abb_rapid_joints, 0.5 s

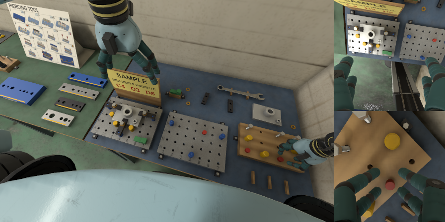R joints 68 102 -102 117 -107 57 -14, 301 -470 61, 4 -6 -100, -82 -57 0, 28, tips 19 -22 131, 19 22 131, -19 22 131, -19 -22 131. L joints 115 48 -87 119 116 -100 164, 362 141 376, 0 0 -100, 0 -100 0, 112, tips 19 66 131, 19 -66 131, -19 -66 131, -19 66 131. Torso joints 813. Base. Camera 118 8 635, 48 7 -87, 15 -99 0
T_ROB_R: MoveAbsJ [68.2,102.2,-102.2,117.4,-107.5,57.2,-13.8], vmax, fine, tool0;
T_ROB_R: g_MoveTo 28.3;
T_ROB_R: Set_thumb [18.6,-22.3,131.4];
T_ROB_R: Set_index [18.6,22.2,130.8];
T_ROB_R: Set_middle [-18.6,22.0,131.2];
T_ROB_R: Set_ring [-18.6,-22.0,131.1];
T_ROB_L: MoveAbsJ [115.2,48.1,-86.7,119.3,115.8,-100.4,164.1], vmax, fine, tool0;
T_ROB_L: g_MoveTo 111.7;
T_ROB_L: Set_thumb [18.6,66.1,131.0];
T_ROB_L: Set_index [18.6,-66.1,131.0];
T_ROB_L: Set_middle [-18.6,-66.1,131.0];
T_ROB_L: Set_ring [-18.6,66.1,131.0];
Set_torso [812.9];
Set_base [0.0,0.0,0.0];

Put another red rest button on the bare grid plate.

T_ROB_R: MoveAbsJ [66.3,99.9,-104.2,115.2,-109.2,53.6,-12.4], vmax, fine, tool0;
T_ROB_R: g_MoveTo 28.1;
T_ROB_R: Set_thumb [18.6,-22.1,131.3];
T_ROB_R: Set_index [18.6,22.2,131.2];
T_ROB_R: Set_middle [-18.6,21.7,130.7];
T_ROB_R: Set_ring [-18.6,-21.6,130.9];
